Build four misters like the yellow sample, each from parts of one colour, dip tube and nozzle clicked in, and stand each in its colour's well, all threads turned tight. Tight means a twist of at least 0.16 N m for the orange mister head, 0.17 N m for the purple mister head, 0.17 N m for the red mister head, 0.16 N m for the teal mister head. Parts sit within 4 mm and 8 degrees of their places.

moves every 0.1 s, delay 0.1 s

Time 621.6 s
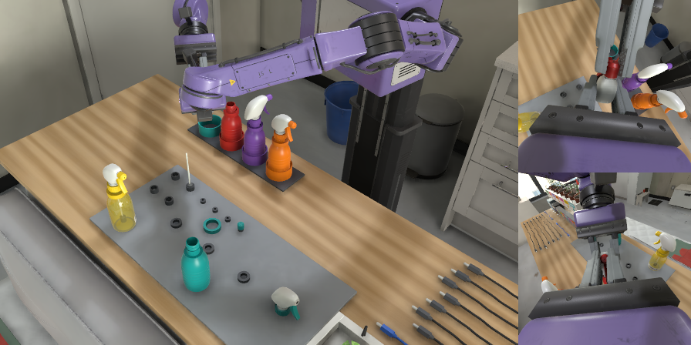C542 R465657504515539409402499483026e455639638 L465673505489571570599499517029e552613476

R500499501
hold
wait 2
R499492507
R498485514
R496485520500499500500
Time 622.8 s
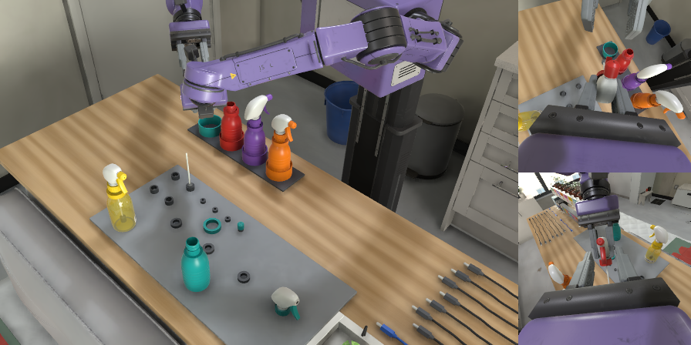C542 R460659523520539410403499477040e461643655 L466671509490576565599499517029e553608478

R501549555500491499500 L513485538480502497500
R508555548500490499500 L514483540478502497500
R515561540499489499500 L515483540478502497500
R521565533499488499500 L515483540478502497500
R525566528500489500500 L515484540478502496500
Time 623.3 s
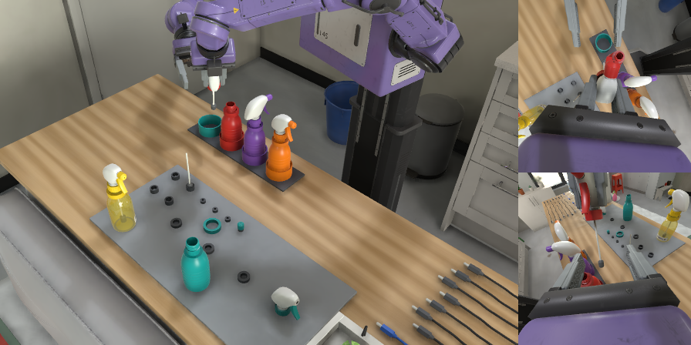C542 R464684544535537414407500463076e470648670 L472664527495593537599500514029e555590497

R526566525500491500500 L514484540478502496500e503478553
R523562522 L514488539479501496500
R519556518 L513492536481501497500e501491543
R513540510 L510498525487501497500e498497527
R508525504 L505502514492501498500e497501512
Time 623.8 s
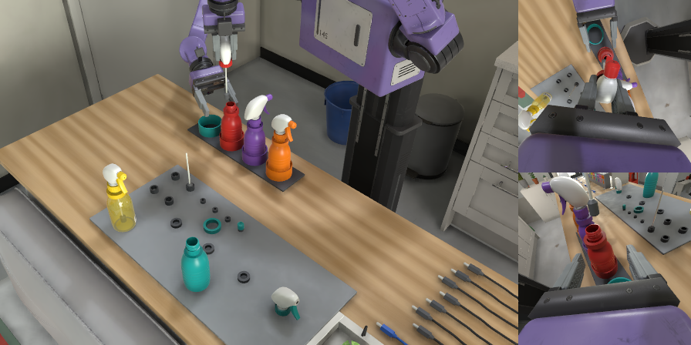C542 R474710553541537417410500456076e472653671 L478659544501600506599499512029e556583518

R503512499 L502503504
R501506498 L501503500
L501502500
L501501501499500500500
hold
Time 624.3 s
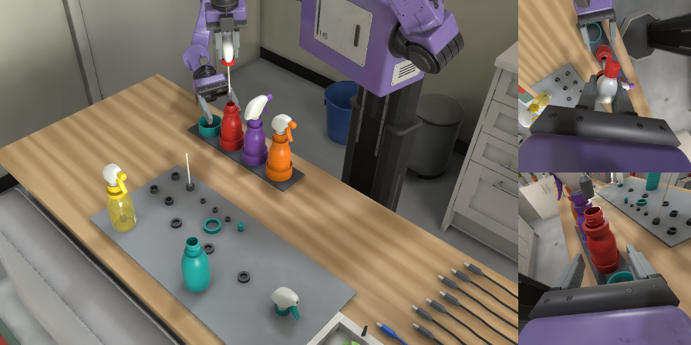C542 R475713553541537417410500456076e472654670 L479660545502600503599498512029e555584519

hold
hold
hold
hold
R506501491 L501501502499500500500
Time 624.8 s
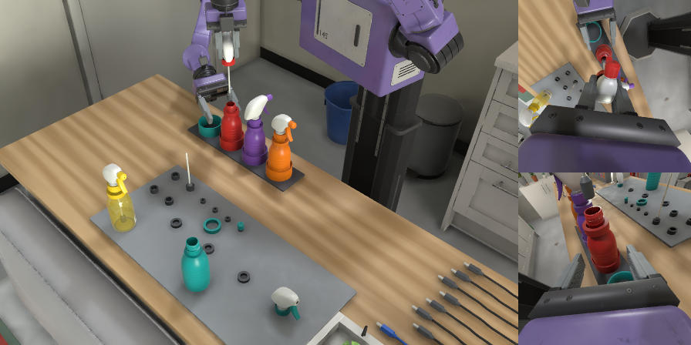C542 R474713553541537417410500456076e472654670 L479660545502600502599498512029e555584520

R511503482 L501503503498500501500e499501499
R515504475500499500500 L501505503e498502496
R515504475 L501508501498500501500e497503494
R511503481 L500518500499500500500
R507502489500500500497 L500530500
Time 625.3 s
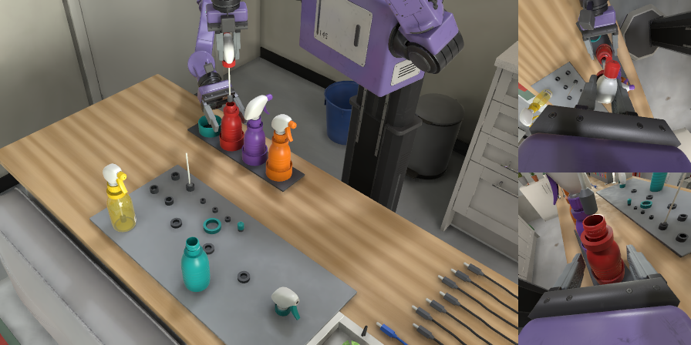C542 R480715544542537417411500455076e468658664 L479664546501600499599499512029e554585519

L500544501e487511499
R501500500500500500497 L500551501e483516492
L501551500e481519488
R500500500500500500497 L501545499e482519485
R500500499 L501533499e487515490
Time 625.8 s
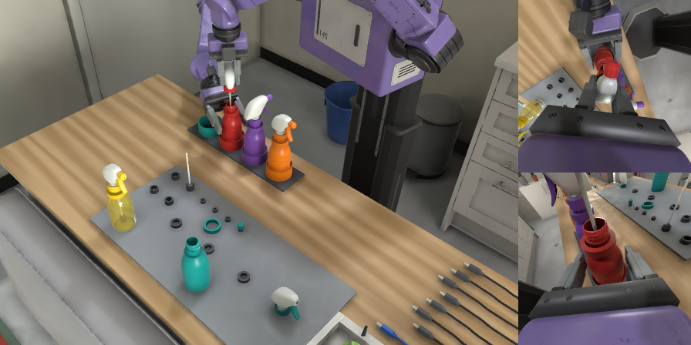C542 R481715543542537417411500455067e468659664 L479685546502600499599498512029e546592516

R500500500500500500497 L500521500e492510495
L500511501
R500499501500500500497 L500505500
hold
R501500499500500500497
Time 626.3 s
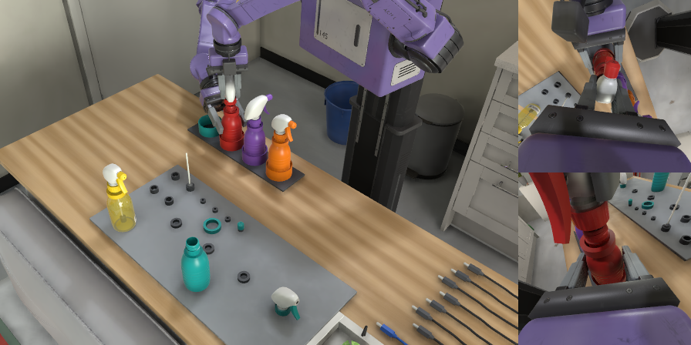C542 R480715543542537417411500455061e468659664 L479691546501600499599499512029e544595514

R501500499
R501500500500500500497
R500500500
R500500500500500500497
hold
R500500500500500500497 L500501500
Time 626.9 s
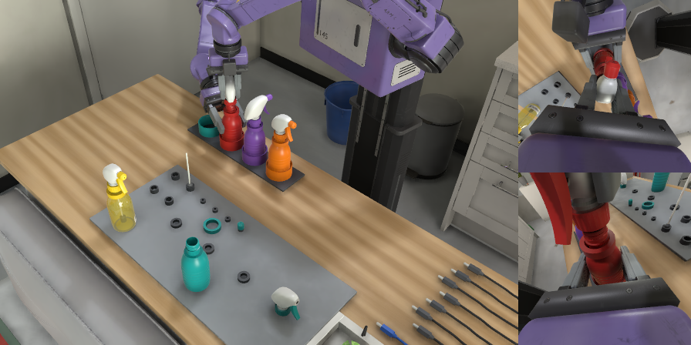C542 R481715543542537417411500455055e468659663 L479691546501600499599499512029e544595514

L501502500
R500500500500500500497 L501504501
L501506501
L501507500
L501507500
